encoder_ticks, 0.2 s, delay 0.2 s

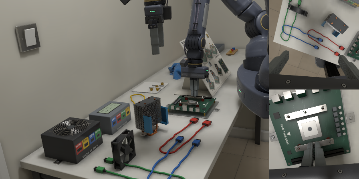R joints -17 45 -3 126 -50 15 -1, 354 -83 54, 5 12 -99, 90 -44 0, 4. L joints -11 13 -15 88 -17 79 0, 443 303 343, 0 0 -100, 0 -100 0, 110. Torso joints 563. Base. Camera 320 1186 500, 22 -93 -31, -98 -20 -10
1852,2558,2013,3479,1482,2219,2038,4,1927,2198,1882,3048,1853,2942,2045,110,563,0,0,2048

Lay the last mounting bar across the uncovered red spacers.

1853,2558,2012,3479,1481,2218,2038,19,1927,2198,1882,3048,1853,2942,2045,110,563,0,0,2048
